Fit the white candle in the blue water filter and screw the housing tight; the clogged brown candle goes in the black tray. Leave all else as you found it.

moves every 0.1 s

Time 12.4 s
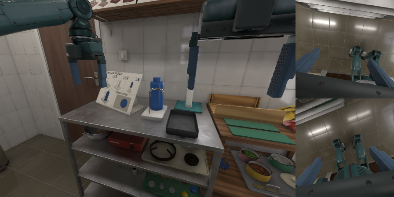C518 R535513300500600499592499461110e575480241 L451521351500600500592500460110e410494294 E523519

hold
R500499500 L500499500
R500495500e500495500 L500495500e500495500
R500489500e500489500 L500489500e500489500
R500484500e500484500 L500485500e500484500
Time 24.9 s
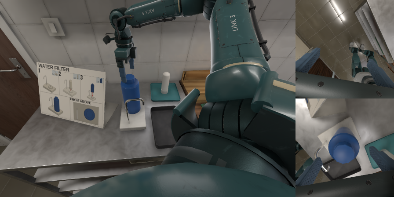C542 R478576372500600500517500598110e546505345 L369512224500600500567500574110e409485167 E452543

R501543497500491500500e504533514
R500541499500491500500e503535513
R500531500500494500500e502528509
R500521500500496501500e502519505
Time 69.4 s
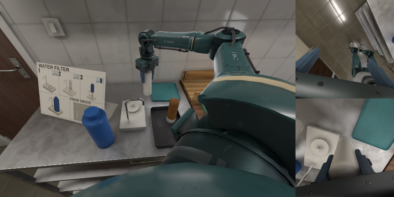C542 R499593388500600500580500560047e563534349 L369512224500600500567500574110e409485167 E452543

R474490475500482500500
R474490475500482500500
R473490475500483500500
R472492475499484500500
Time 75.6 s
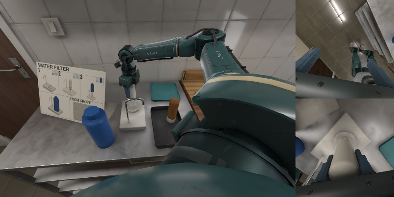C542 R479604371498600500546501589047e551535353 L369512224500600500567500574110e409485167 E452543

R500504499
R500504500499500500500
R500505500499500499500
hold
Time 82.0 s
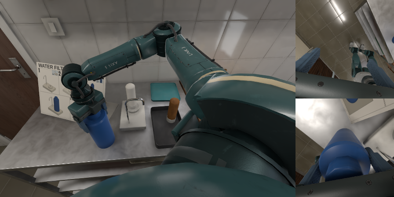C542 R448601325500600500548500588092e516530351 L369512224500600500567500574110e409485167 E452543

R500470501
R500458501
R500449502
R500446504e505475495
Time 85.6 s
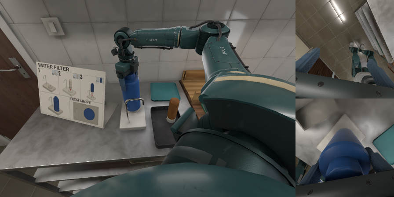C542 R478588371500600500548500588092e551530352 L369512224500600500567500574110e409485167 E452543

R500499500
hold
hold
R499501500
R499504500
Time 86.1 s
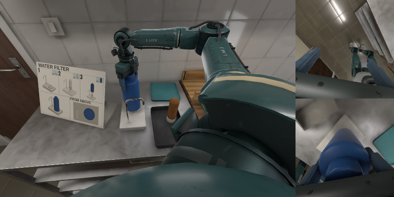C542 R478589371500600500548500588092e551531352 L369512224500600500567500574110e409485167 E452543

R499506500
R500506499
R500505499
R500504500
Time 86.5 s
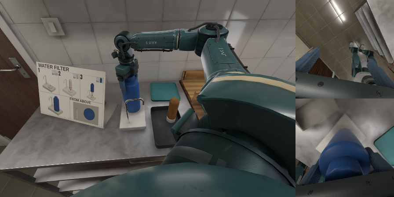C542 R478591371500600500548500588092e551531353 L369512224500600500567500574110e409485167 E452543

R499504500
R499506500
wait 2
R499501500
R499497500
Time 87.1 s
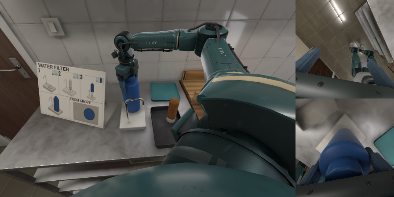C542 R478591371500600500548500588092e551531352 L369512224500600500567500574110e409485167 E452543

R498497499
R497496499
hold
R497497499
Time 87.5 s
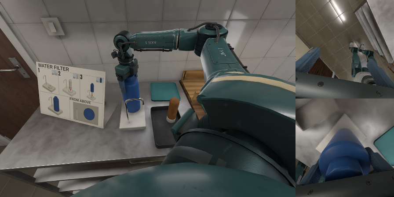C542 R478591371500600500548500588092e550531352 L369511224500600500567500574110e409485167 E452543

R498498499
R498500499
R498501499
R498503499
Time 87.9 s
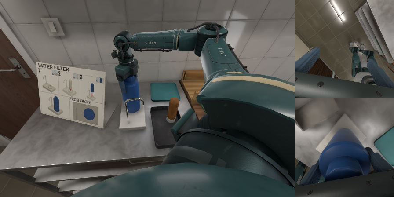C542 R478591371500600500548500588092e550532353 L369512224500600500567500574110e409485167 E452543

R498504499
R498506499
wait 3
R498503499
R498500499
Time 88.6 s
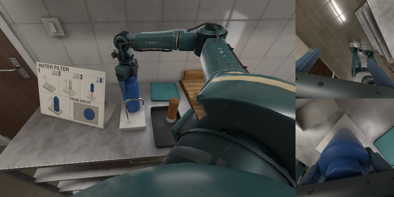C542 R478591371500600500548500588092e550532353 L369512224500600500567500574110e409485167 E452543

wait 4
R498502498
hold
hold
R498503499
R499503499500499500500
hold
R500502500
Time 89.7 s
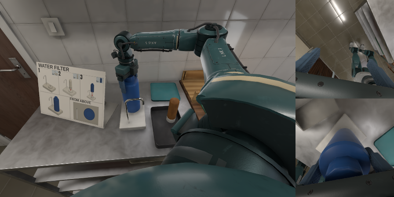C542 R478591371500600500548500588092e550532353 L369512224500600500567500574110e409485167 E452543

hold
R500503500500500500500
hold
R500503499
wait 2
R499503499
R498503500
R499503500
R500503501
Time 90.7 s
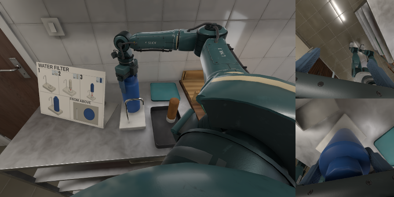C542 R478591371500600500548500588092e550532353 L369512224500600500567500574110e409485167 E452543

hold
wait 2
R501503501
R502503501
R502503500
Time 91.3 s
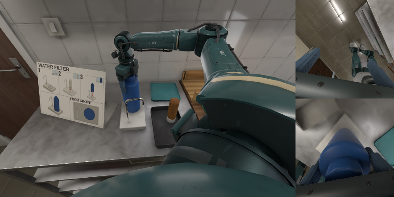C542 R478591372500600500548500588092e551532353 L369512224500600500567500574110e409485167 E452543

R501503499
hold
R502503498
R501503498
R500503497
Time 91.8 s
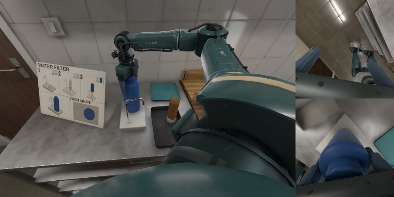C542 R478591371500600500548500588092e551532352 L369512224500600500567500574110e410485167 E452543

hold
R499503497
hold
R498503497
R497503498
hold
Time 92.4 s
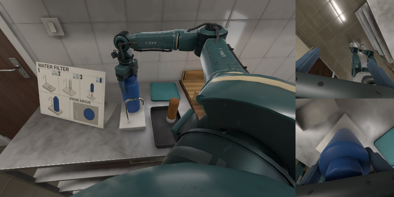C542 R478591371500600500548500588092e550532353 L369511224500600500567500574110e409485167 E452543

R497503499
R497503500
R497503501
hold
R499502502
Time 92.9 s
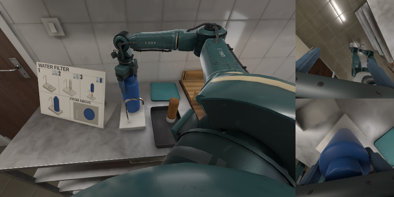C542 R477591372500600500548500588092e550532353 L369512224500600500567500574110e409485167 E452543

R499503502
R500503503
R501503503
R502503503
R503503503
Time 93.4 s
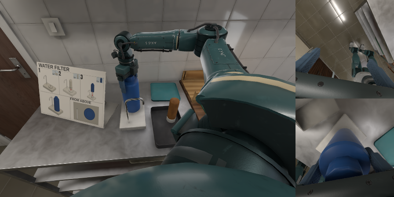C542 R478591372500600500548500588092e551532353 L369512224500600500567500574110e409485167 E452543

R504503503
R505503502
R506503501500501500500
hold
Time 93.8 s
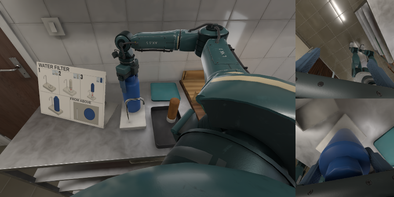C542 R479591372499600500548500588092e552532352 L369512224500600500567500574110e410485167 E452543

R505504499
R504504497
R503504495
R501503495
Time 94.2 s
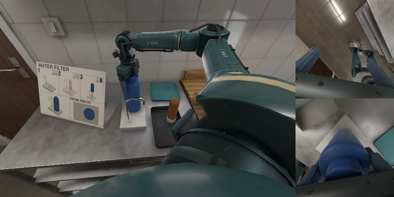C542 R479591371499600500549500587092e552532352 L369512224500600500567500574110e410485167 E452543

R500503494
R499503493
R497504494
R496503495
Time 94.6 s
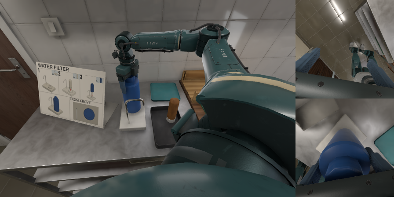C542 R478591371499600500549500587092e552532352 L369512224500600500567500574110e409485167 E452543

R495503496
R494503498
R494503499
R495503500
